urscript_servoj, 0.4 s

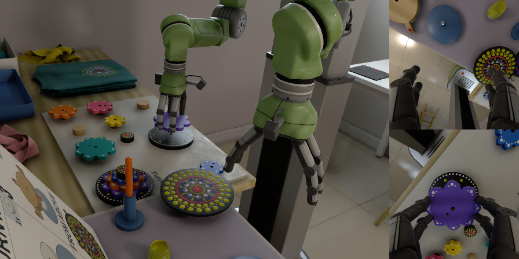R joints -30 -24 23 100 137 124 118, 317 -64 854, 0 -1 -100, 66 75 -1, 80, tips 19 -49 147, 18 47 147, -18 45 147, -18 -49 147. L joints 37 -35 84 56 131 132 -145, 369 414 985, 0 0 -100, 51 -86 0, 126, tips 18 74 147, 18 -74 147, -18 -74 147, -18 74 147. Torso joints 828. Base. Camera 764 781 1338, -47 -75 -47, -87 49 8
servoj([-0.5170, -0.4212, 0.4098, 1.7439, 2.3835, 2.1590, 2.0571]) # right
rq_move(93) # right
set_thumb([0.019, -0.049, 0.147]) # right
set_index([0.018, 0.047, 0.147]) # right
set_middle([-0.018, 0.045, 0.147]) # right
set_ring([-0.018, -0.049, 0.147]) # right
servoj([0.6425, -0.6047, 1.4605, 0.9760, 2.2945, 2.3104, -2.5305]) # left
rq_move(0) # left
set_thumb([0.018, 0.074, 0.147]) # left
set_index([0.018, -0.074, 0.147]) # left
set_middle([-0.018, -0.074, 0.147]) # left
set_ring([-0.018, 0.074, 0.147]) # left
set_torso([0.828])
set_base([0.000, 0.000, 0.0000])

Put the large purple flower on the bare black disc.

servoj([-0.5137, -0.4146, 0.3934, 1.7378, 2.4057, 2.1310, 2.0852]) # right
rq_move(123) # right
set_thumb([0.018, -0.036, 0.147]) # right
set_index([0.020, 0.024, 0.145]) # right
set_middle([-0.016, 0.025, 0.145]) # right
set_ring([-0.016, -0.026, 0.145]) # right
set_base([0.000, 0.000, -0.0001])
